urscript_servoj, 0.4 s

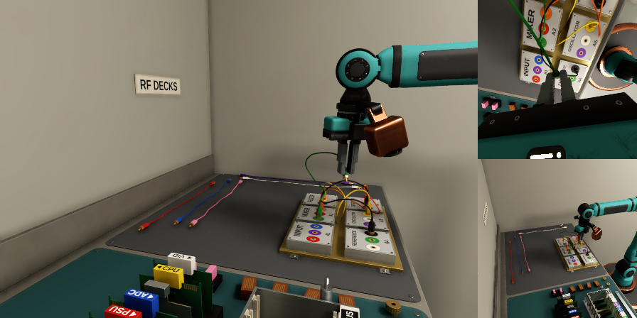R joints -1 -13 104 -4 86 -117, 534 -6 179, 4 -7 -100, -88 -47 -1, 12. Base. Camera 520 740 342, 35 -92 -19, -93 -35 -1
servoj([-0.0217, -0.2230, 1.8120, -0.0714, 1.5077, -2.0388])
rq_move(226)
set_base([0.000, 0.000, 0.0000])

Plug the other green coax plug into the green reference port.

servoj([-0.2262, -0.3758, 1.9662, -0.1872, 1.3706, -2.3078])
rq_move(254)
set_base([0.000, 0.000, 0.0002])
